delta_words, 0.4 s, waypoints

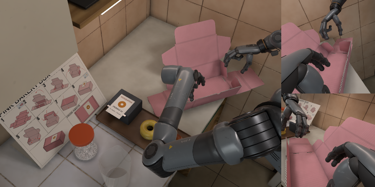R 449 976 950, -32 91 -28, -91 -20 37, 65, tips 16 6 123, 27 88 124, 6 88 124, -13 40 67. L 249 975 806, 30 95 -8, -51 9 -86, 79, tips 17 1 124, 28 -95 125, 6 -96 125, -13 -40 67. Base. Camera 1995, 0 78 63, 100 -1 0

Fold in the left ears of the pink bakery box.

R left 32 up 2 near 15 tipaway 9 ccw 14 tipright 6 open 9t501494500i501505500m500506500r500500500 L left 19 up 2 near 48 tipnear 6 ccw 14 tipright 9 close 3t500498500i500501500m500501500r500500500 B500500500
